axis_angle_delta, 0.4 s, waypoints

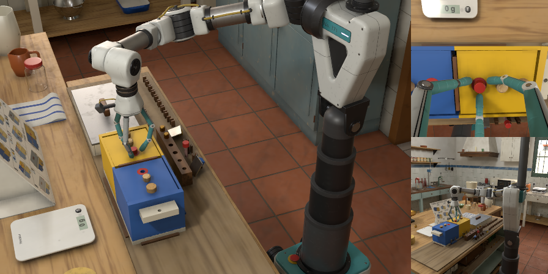R 594 -224 169, -2 -3 -100, -62 -79 4, 33, tips 0 -24 199, 20 11 199, -20 11 199. Base. Camera 1084 1137 1212, -39 -72 -57, -87 48 -2

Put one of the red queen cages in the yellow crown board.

position: -0.5 -0.2 2.1; rotation: -0.74 0.68 0.02 0.1; gripper: 3.4; thumb: 0.0 -0.1 0.1; index: 0.0 0.0 0.0; middle: 0.0 0.0 0.0
base: 0.0 0.0 0.0
